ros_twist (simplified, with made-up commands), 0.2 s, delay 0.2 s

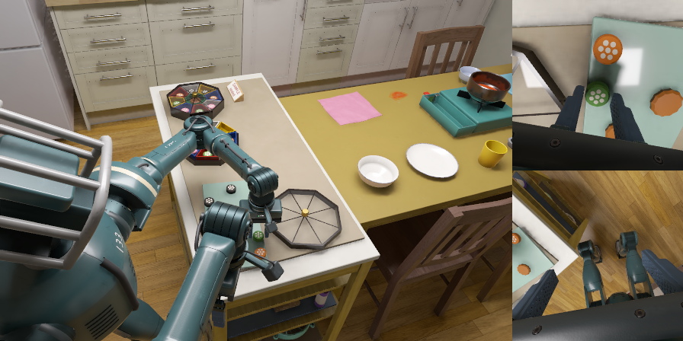R 352 21 254, 0 0 -100, 0 -100 0, 110. L 369 326 43, 0 0 -100, -97 -25 0, 36. Base. Camera 438 -337 937, -10 71 -70, 98 18 5

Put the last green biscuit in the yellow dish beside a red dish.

right_twist: {linear: {x: 0.000, y: 0.000, z: 0.000}, angular: {x: 0.00, y: 0.00, z: 0.00}}
right_gripper: {position: 0.110}
left_twist: {linear: {x: 0.000, y: -0.001, z: 0.029}, angular: {x: 0.00, y: 0.00, z: 0.00}}
left_gripper: {position: 0.030}
cmd_vel: {linear: {x: 0.000, y: 0.000}, angular: {z: 0.00}}
